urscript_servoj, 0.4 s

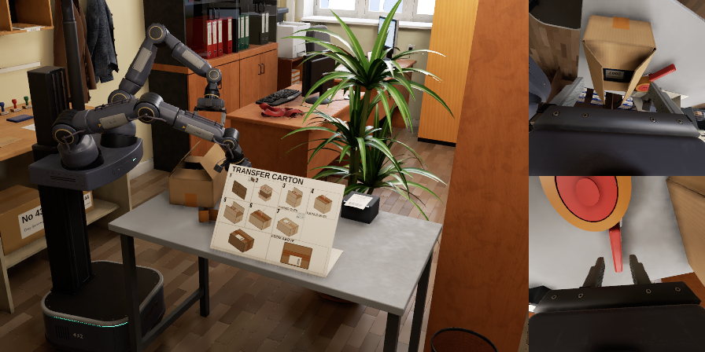R joints -10 76 -5 39 1 56 125, 700 -31 101, 15 29 -94, -88 47 0, 42. L joints 15 22 4 99 12 59 78, 464 211 257, 6 -53 -85, 100 10 1, 110. Torso joints 560. Base. Camera 1272 -1899 932, -23 90 -37, 97 26 2
servoj([-0.1815, 1.3289, -0.0870, 0.6884, 0.0087, 0.9776, 2.1890]) # right
rq_move(158) # right
servoj([0.2590, 0.3901, 0.0759, 1.7211, 0.2139, 1.0216, 1.3561]) # left
rq_move(0) # left
set_torso([0.560])
set_base([0.000, 0.000, 0.0000])

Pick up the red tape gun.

servoj([-0.1766, 1.3403, -0.0858, 0.6871, 0.0095, 0.9626, 2.1836]) # right
servoj([0.2582, 0.3913, 0.0760, 1.7196, 0.2141, 1.0223, 1.3576]) # left
set_base([0.000, 0.000, -0.0001])
